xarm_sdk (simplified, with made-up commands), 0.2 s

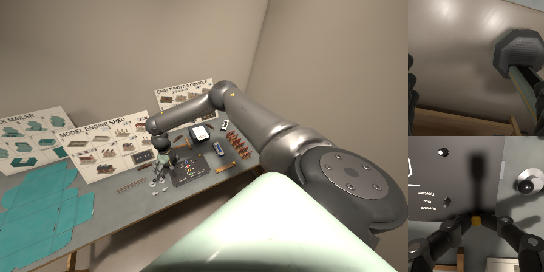R 534 -104 57, 1 -2 -100, 4 100 -2, 9, tips 0 -14 145, 23 89 140, 0 12 146, -23 88 141. L 317 484 383, 0 0 -100, 0 -100 0, 126, tips 0 76 145, 23 -74 147, 0 -74 147, -23 -74 147. Base. Head -34 49. Camera 119 -42 740, 54 -37 -75, -57 -82 0
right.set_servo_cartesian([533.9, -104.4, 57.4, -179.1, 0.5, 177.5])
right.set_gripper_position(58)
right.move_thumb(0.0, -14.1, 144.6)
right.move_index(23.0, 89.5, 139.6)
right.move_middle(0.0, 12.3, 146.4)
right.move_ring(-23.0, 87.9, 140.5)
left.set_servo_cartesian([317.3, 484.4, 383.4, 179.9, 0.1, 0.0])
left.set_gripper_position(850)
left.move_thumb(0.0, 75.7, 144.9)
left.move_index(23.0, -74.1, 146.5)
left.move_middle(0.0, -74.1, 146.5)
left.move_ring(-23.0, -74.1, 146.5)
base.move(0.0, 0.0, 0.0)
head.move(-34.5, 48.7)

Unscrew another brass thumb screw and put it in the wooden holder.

right.set_servo_cartesian([535.2, -104.9, 58.6, -179.0, -0.3, 205.0])
right.set_gripper_position(0)
right.move_thumb(0.0, -6.0, 141.5)
right.move_index(23.0, 86.5, 141.6)
right.move_middle(0.0, -0.2, 140.7)
right.move_ring(-23.0, 86.0, 141.5)
left.set_servo_cartesian([317.4, 484.4, 383.5, 179.9, 0.1, 0.0])
base.move(0.1, -0.1, 0.0)
